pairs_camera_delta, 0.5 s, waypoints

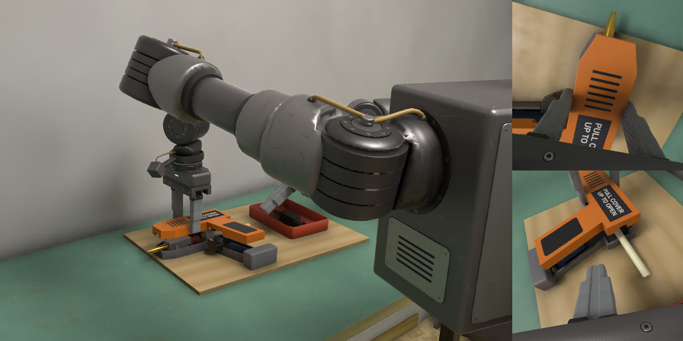R 24 78 1301, -72 68 -11, -40 -29 87, 0. L -145 107 1259, -4 96 29, -63 -25 74, 54. Base. Camera 548, 3 -95 -30

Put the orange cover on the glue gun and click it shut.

R: position x=+0 y=+0 z=+0 | L: position x=+1 y=+13 z=+3 grip=-10
